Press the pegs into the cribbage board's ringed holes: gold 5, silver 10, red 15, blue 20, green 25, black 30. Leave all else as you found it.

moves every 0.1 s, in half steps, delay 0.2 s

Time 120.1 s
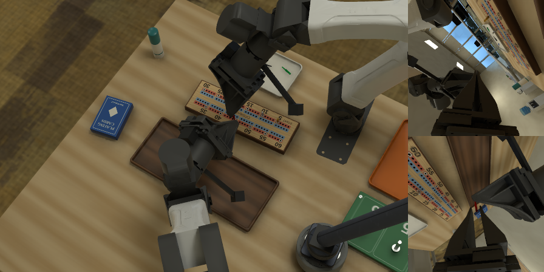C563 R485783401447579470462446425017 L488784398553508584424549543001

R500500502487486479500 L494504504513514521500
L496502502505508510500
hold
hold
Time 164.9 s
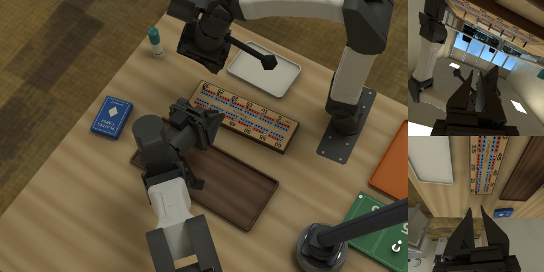C563 R477788432467594507477500403021 L481782402564512576423519562013

done
